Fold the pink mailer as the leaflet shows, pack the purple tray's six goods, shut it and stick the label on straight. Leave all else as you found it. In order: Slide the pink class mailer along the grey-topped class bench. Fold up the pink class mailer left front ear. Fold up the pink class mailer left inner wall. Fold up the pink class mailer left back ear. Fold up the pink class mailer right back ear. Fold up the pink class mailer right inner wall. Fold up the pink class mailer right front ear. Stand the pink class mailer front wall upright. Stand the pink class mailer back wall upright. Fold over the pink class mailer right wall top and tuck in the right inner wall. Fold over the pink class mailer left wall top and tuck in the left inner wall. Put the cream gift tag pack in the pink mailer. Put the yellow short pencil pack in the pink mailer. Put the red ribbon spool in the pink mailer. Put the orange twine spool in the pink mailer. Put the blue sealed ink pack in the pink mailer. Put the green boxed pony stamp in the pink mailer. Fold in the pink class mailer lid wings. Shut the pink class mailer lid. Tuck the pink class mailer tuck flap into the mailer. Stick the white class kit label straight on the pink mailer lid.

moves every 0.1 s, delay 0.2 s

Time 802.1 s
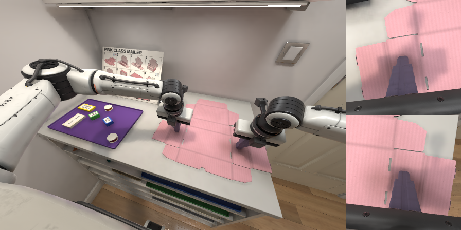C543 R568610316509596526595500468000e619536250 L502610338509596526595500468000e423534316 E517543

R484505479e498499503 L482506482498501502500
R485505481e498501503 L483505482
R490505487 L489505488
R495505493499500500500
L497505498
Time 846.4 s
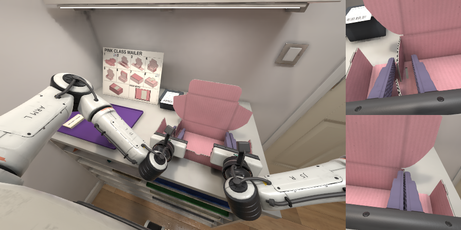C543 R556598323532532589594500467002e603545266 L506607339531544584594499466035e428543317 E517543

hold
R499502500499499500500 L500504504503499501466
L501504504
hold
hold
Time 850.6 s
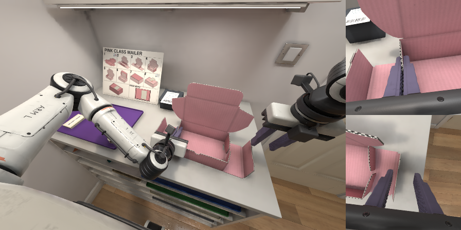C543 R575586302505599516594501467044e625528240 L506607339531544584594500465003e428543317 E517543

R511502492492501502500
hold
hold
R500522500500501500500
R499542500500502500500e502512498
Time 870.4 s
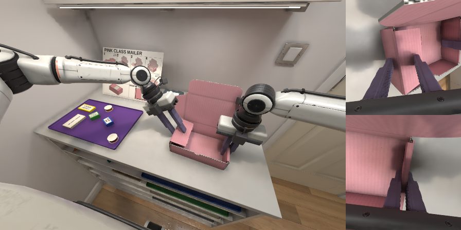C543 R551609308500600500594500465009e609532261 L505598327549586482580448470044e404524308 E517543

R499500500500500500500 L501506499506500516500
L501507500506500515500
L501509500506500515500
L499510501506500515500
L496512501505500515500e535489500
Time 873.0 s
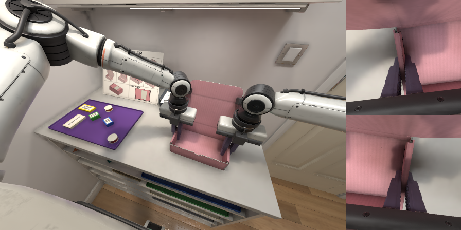C543 R551609308500600500594500465009e609532261 L502610328499600500594501465009e437509312 E517543

hold
hold
R500489500500500500497
R501468502
R499455504502497500500
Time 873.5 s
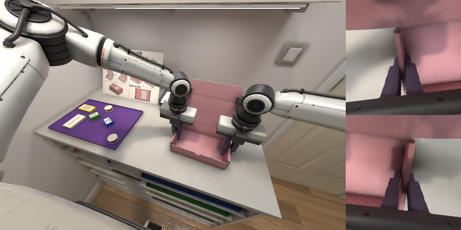C543 R550609308500600500594500465014e609532261 L502609328500600500594500465009e436509312 E517543

R493456505505494499500
R487468505509490498497
R480483504514486498500
R477491504516483498500e498491499
R476493504516483498500
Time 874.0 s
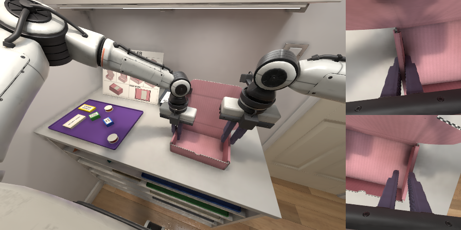C543 R546589310501599511597502477020e608524260 L502609328500600500594500465009e436509312 E517543

R474494504516483499497
R473495504517484499500
R472497503517484501500
R469500502517484503500
R467502501517485504500
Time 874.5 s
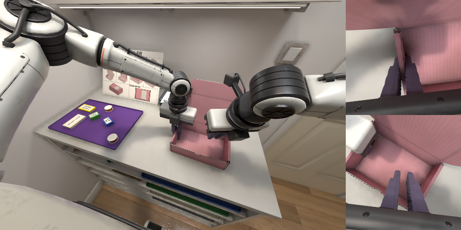C543 R532585312495591542600501509014e607521261 L502609328500600500594500465009e436509312 E517543

R465502500517485505500
R464502500517484506500e500517503
R464503500517484506500e501519503
R463503506516487506500
R460505517513491505500
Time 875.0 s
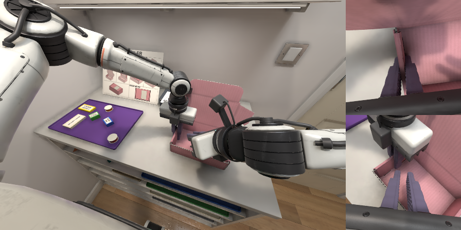C543 R513586312471571564592502539014e607528263 L502609328500600500594500465009e436509312 E517543

R468505519509495504500 L500500500
R485502510
hold
hold
hold
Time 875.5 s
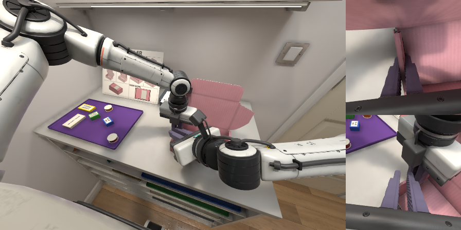C543 R498587318459558571587500550014e600538269 L502609328500600500594500465009e436509312 E517543

hold
hold
L500499500
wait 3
R500504500501500500486
R500508500
R500509500500500500500
R500510500
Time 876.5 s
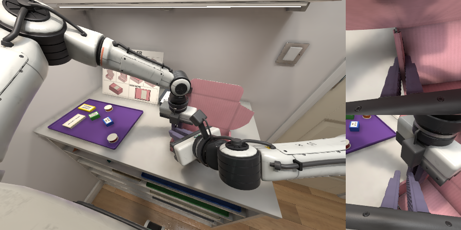C543 R498588318459557571587500550014e600539268 L502609328500600500594500465009e436509312 E517543

R500511500e500505500
R501513499e501506499
R503515499e502508498
R504520499
R504523499
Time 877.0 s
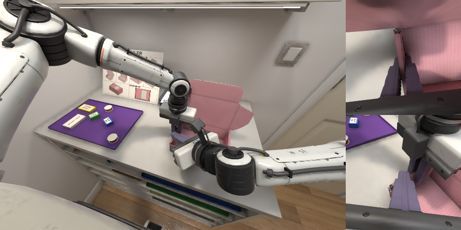C543 R498593318458556572586500550000e601543268 L502610328500600501594500465009e436509312 E517543

R504525498 L500498499499499500507
hold
R504525498
hold
hold
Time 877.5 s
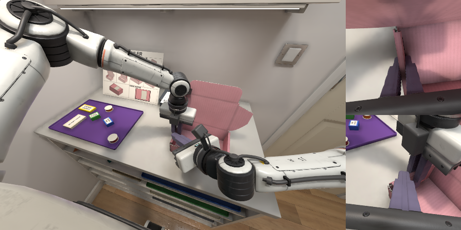C543 R499594319457552574586500551000e602547267 L502610328500600500594500465010e436510313 E517543

hold
hold
R504502496 L500498500500500500540
R508482493491502496500e500466503 L500494500500500500540e499498499
R523474488490505495500e509457495 L500474500500500500526e495487494
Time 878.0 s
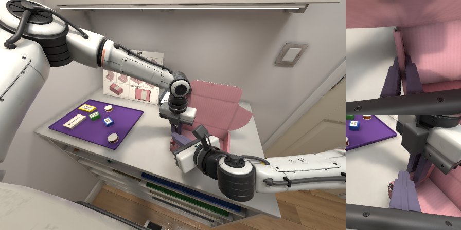C543 R499594318457553574586500550000e602547267 L502609328500600500594500465019e436510313 E517543

R542481482487509494500e518460484 L498453500e490478490
R551489486483515494500e517466482 L487452502e480479489
R552492495481520494500e510470486 L473465505500499500500e470485489
R551493499481522494500e506474488 L457485509501499500500e460495490
R553493496481521495500 L447500511e453504489
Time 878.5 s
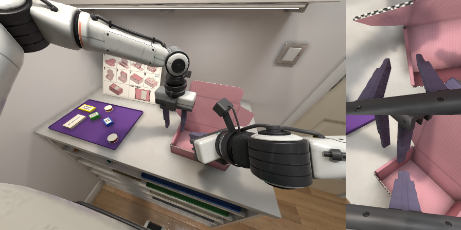C543 R518585312475573564594503533000e608529262 L498591328500600501594500465056e430502309 E517543

R556494490480519497500 L444506512501500500500e448516490
R558496485481517499500 L444507512501499500500e448520487
R557496482482515501500 L444507511501499500500e450526484
R557497480482515502500 L444507511502499500500e453528481
R557497480482515502500 L443507512e457526477
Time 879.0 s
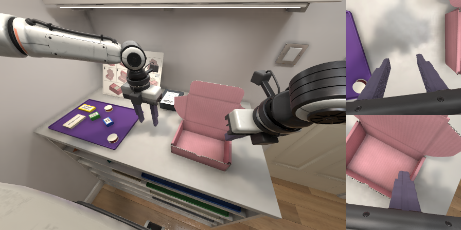C543 R548581307498592538600503498000e616520251 L469591334502600503594499467056e404506301 E517543

R557497481483514502500 L443507512502499501500e461529475
R557497480483514502500 L444507512502499501500e467525474
R553497481483513501500 L444506512
R533498488489508500500 L443506512501499500500
R512500496 L443507512502499500500
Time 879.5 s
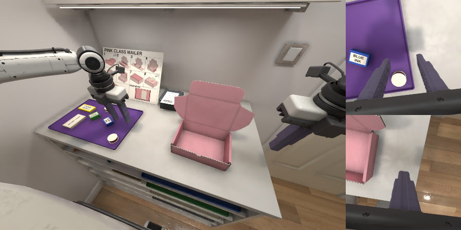C543 R579579296499600506595503470000e625522235 L437595340503600507595500468056e381522288 E517543

L443507512502499500500
L444506512502499500500
L444506512
L443506511502499501500
L443506512
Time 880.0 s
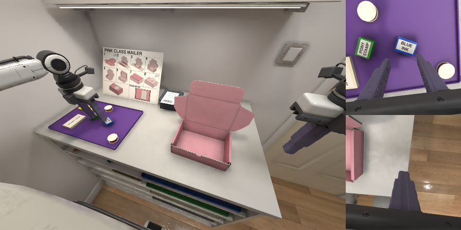C543 R584579294500600500594500466000e626522233 L405598346504599509595499469056e370532273 E517543

L444506512502499500500
L444507512502499500500
L448506512502499500500
L468503508
hold
